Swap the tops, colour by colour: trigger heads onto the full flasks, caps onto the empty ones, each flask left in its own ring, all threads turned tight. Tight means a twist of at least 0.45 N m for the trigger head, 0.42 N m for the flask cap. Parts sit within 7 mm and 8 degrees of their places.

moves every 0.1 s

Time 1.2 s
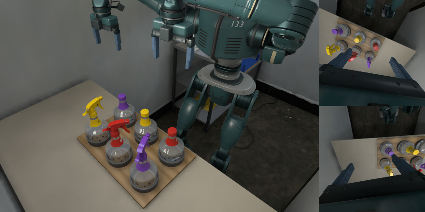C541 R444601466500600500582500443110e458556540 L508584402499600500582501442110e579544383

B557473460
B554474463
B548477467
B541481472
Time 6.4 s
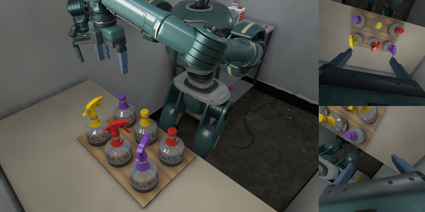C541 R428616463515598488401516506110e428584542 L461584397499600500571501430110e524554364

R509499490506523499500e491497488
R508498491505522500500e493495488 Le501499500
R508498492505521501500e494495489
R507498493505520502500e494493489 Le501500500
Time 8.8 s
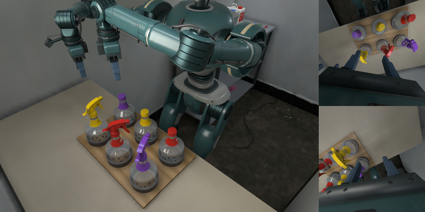C541 R414621442501600501454500589059e417575518 L459603414500600500523500403060e518557368

R455515467500512500500 L494546539501532500500
R460513470499512501500 L495545539500532500500
R468511477499511501500 L495541537500532501500
R477508484499509501500 L496537533501531501500
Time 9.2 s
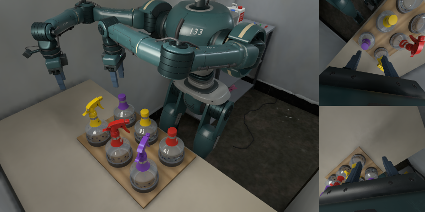C541 R399626432501600500467500595060e415576505 L457620428500600500481500402060e509568375

R488504491500506501500 L497529525501528500500e487522514
L497520517500522500500e490518512
L499510509500513500500
hold
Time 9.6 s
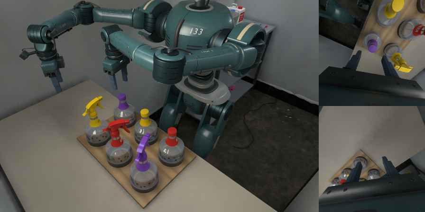C541 R396627430500600501472499596060e414576502 L456630436500600500450500413060e504575380

L500500500
hold
L500501500500499500495
L500509499
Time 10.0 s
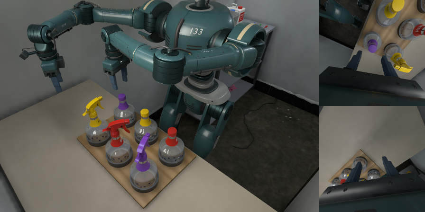C541 R396627430500600500472500596060e414576502 L456630437500600500450500413055e504575380

L499520498
L499530498
L500535500500500500492
L500533500
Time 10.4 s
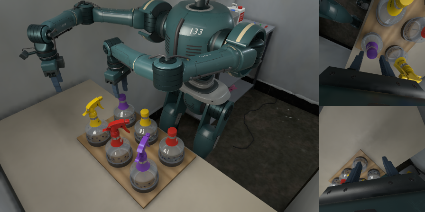C541 R396627430500600500472500596060e414576502 L456644436501600500450500413047e504581380

L500526500
L500516500
L500508500500500501460
L500503500500500501460
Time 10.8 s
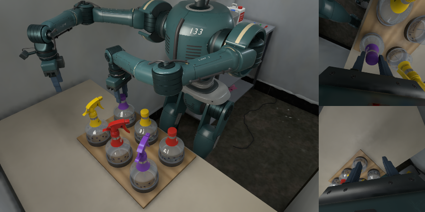C541 R396627430500600500472500596060e414576502 L456650436500600500450500413034e504585380

L500501500500500500462
hold
hold
L498503501
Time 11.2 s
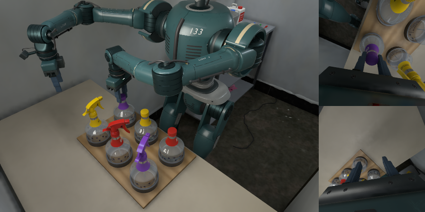C541 R396627430500600500472500596060e414576502 L455650436500600500450500413032e504585380

L495506501
L495508501
L495511501501499501500
L496512500501491501500
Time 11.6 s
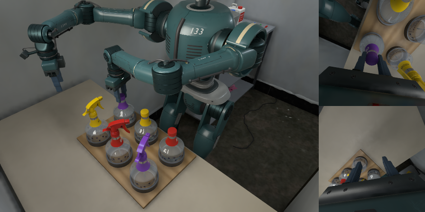C541 R397626430499600500472499596060e414576502 L455650436501600500450500413032e503585382

L496512500500482501500
L496512499500472501500
L497512498500463501500
L497512499500456500500
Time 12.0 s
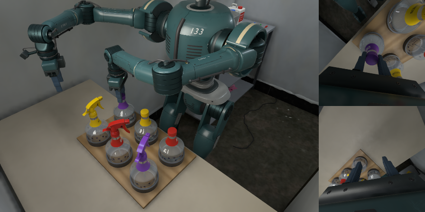C541 R397627430499600500472499596060e414576502 L455650437500600500483500401032e503585382

L497512499500453500500
L497512499500455500500
L497512499500462500500
L497512499501478501500
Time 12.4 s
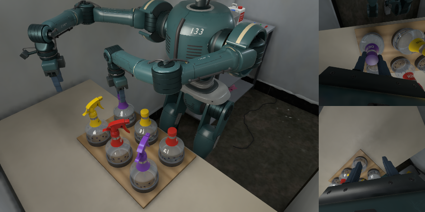C541 R397626430499600500472499596060e414576502 L455650436500600499544499410032e503585382

L497512499501492501500
hold
hold
L500509499501476500500
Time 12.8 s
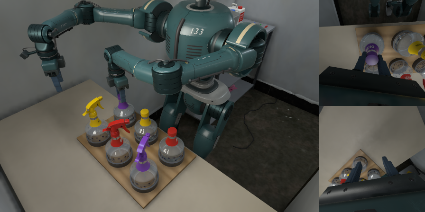C541 R397626430499600500472499596060e414576502 L455650436500600499553499415032e503585382

L503506498501453501500
L502504498501444500500
L501503499501444499500
L501503499500443500500
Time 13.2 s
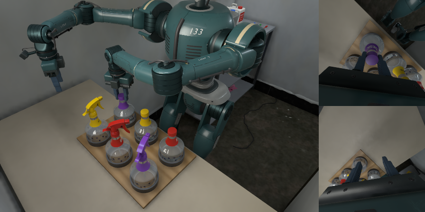C541 R396627430500600500472500596060e414576502 L455650436500600500598500479032e504585381

L501503499500443500500
L500503499500443500500
L500503499500443500500
L500503499500444500500
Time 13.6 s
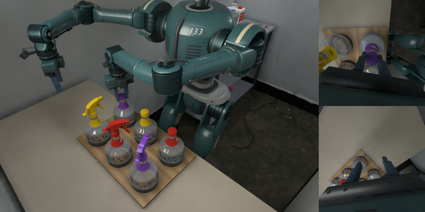C541 R396627430500600500472500596060e414576502 L456649436500600500587500550032e504585381

L500503499500444500500
L500503499500443500500
L500503499499443501500
L500503498499444500500
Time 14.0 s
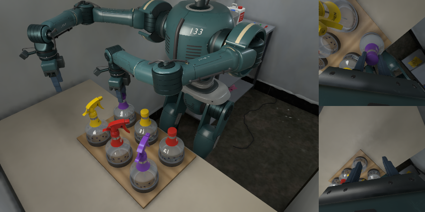C541 R396627430500600500472500596060e414576502 L456649436500600500512500599032e504585381

L500503498499444500500e500505500
L500502499499443500500
L500502499499443500500
L500502499498443500500
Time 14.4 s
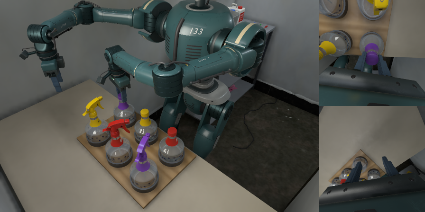C541 R396627430500600500472500596060e414576502 L455649436500600501435499576032e504586380

L500502499498443500500
L500502498499444499500
L500502498499444499500
L501502498499443499500
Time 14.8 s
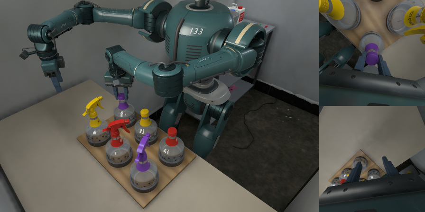C541 R396627430500600500472500596060e414576502 L455649436499600501401499513032e504586380

L501502498499447498500
L501502499499464498500
L501503499499483498512
hold
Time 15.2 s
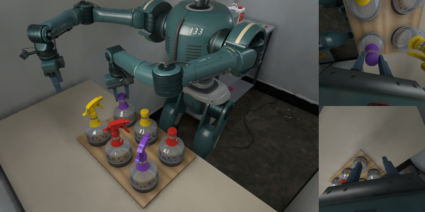C541 R396627430500600500472500596060e414576502 L455649436499600500408499461037e504586380

L501501499500498499500
hold
L500499500500503500500
L499498500500522500500
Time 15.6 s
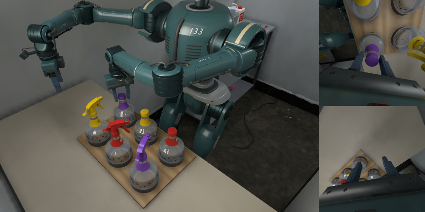C541 R396627430500600500472500596060e414576502 L456650436500600500406500465044e504586380

L500497500500541500500
L500498500500550500500
L500499500500552500500
L500500500500552500500
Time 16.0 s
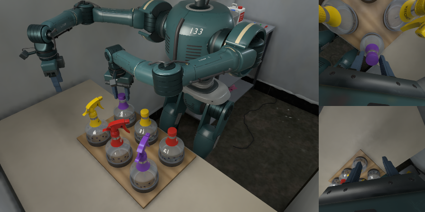C541 R396627430500600500472500596060e414576502 L456649436500600500407500537044e504585380

L500500500500552500500
L500500500500552500500
L500500500500552500500
L500500500500551500500
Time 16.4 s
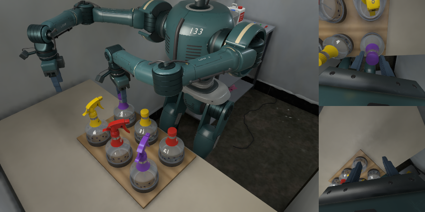C541 R396627430500600500472500596060e414576502 L456649436500600500450500587044e504585380

L500500500500552500500
L500500500501552500500
L500500500501552500500
L500500500500552500500
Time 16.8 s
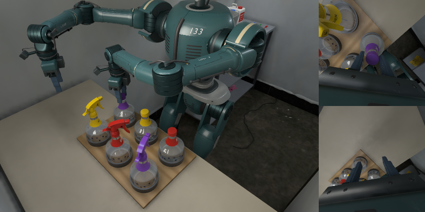C541 R396627430500600500472500596060e414576502 L456649436500600500525500597044e504585380

L500501500500550500500
L500501500500541500500
L500500500500529500460
L500500500500516500460
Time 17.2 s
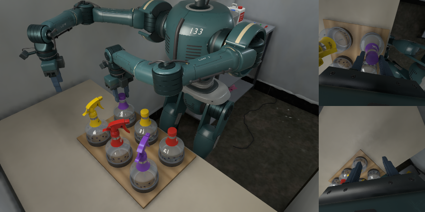C541 R396627430500600500472500596060e414576502 L456649436500600500578500563036e504585380

L500500500500505500460
L500500500
L500500500500498500500
L500502500500492500500
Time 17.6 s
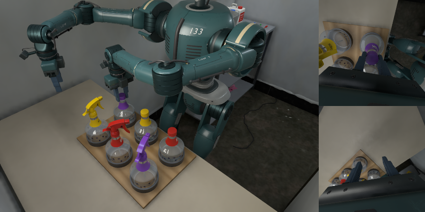C541 R396627430500600500472500596060e414576502 L456649436500600500578500562032e504585380

L500503500500482500500
L500504500500465500500
L500504500500451500500
L500504500500444500500
